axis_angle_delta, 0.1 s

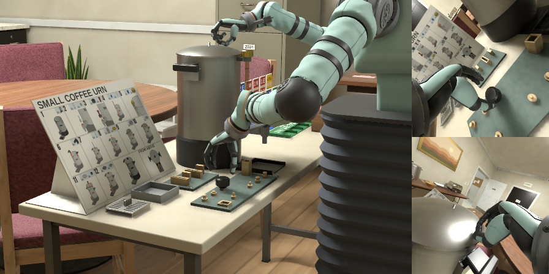R 558 -84 351, 21 57 -79, 79 38 49, 0, tips 14 33 90, 16 42 91, 6 36 58. L 375 252 68, 0 0 -100, -98 17 0, 50, tips 13 -8 104, 20 -70 105, 6 -71 105. Base. Camera -330 1700 548, 45 -86 -24, -89 -46 0

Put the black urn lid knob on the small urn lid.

right position: 0.0 0.0 0.0; thumb: 0.1 0.2 -0.1; index: 0.0 -0.1 -0.1; middle: 0.0 0.0 0.0
left position: -0.2 0.0 -1.5; gripper: 5.0; thumb: 0.0 0.0 0.0; index: 0.0 0.0 0.0; middle: 0.0 0.0 0.0
base: 0.0 0.0 0.0
